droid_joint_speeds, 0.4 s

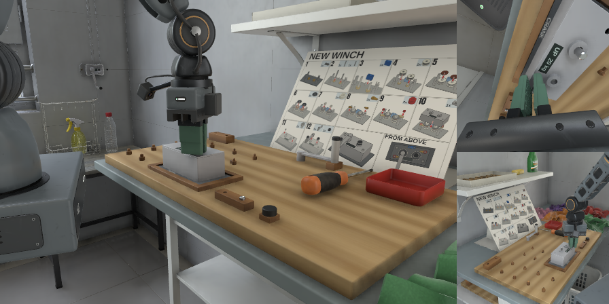R joints 2 8 134 0 38 33, 375 -13 87, 0 0 -100, 59 81 0, 7. Torso joints 449. Camera 234 -589 219, 33 92 -24, 94 -34 0

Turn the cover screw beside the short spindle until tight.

[0.00, 0.00, -0.01, -0.01, 0.00, -0.02, 0.76, 0.000]
